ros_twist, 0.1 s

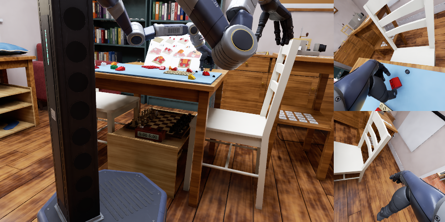R 464 -344 930, 0 0 -100, 97 -26 0, 96, tips 15 -12 123, 21 106 124, 4 106 125, -13 107 122, -28 104 102. L 679 103 769, 0 0 -100, -97 24 0, 27, tips 15 -18 124, 15 -76 125, 7 -43 74, -10 -40 66, -22 -39 60. Base. Camera -354 -759 912, 63 72 -30, 76 -64 5

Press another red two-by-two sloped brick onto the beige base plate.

right_twist: {linear: {x: 0.000, y: 0.000, z: 0.000}, angular: {x: 0.00, y: 0.00, z: 0.00}}
right_gripper: {position: 0.096}
right_thumb: {thumb_x: 0.000, thumb_y: 0.000, thumb_z: 0.000}
right_index: {index_x: 0.000, index_y: 0.000, index_z: 0.000}
right_middle: {middle_x: 0.000, middle_y: 0.000, middle_z: 0.000}
right_ring: {ring_x: 0.000, ring_y: 0.000, ring_z: 0.000}
right_little: {little_x: 0.000, little_y: 0.000, little_z: 0.000}
left_twist: {linear: {x: 0.001, y: 0.002, z: -0.058}, angular: {x: 0.00, y: 0.00, z: 0.00}}
left_gripper: {position: 0.022}
left_thumb: {thumb_x: 0.000, thumb_y: 0.000, thumb_z: 0.000}
left_index: {index_x: 0.000, index_y: 0.016, index_z: 0.000}
left_middle: {middle_x: 0.000, middle_y: 0.000, middle_z: 0.000}
left_ring: {ring_x: 0.000, ring_y: 0.000, ring_z: 0.000}
left_little: {little_x: 0.000, little_y: 0.000, little_z: 0.000}
cmd_vel: {linear: {x: 0.000, y: 0.000}, angular: {z: 0.00}}
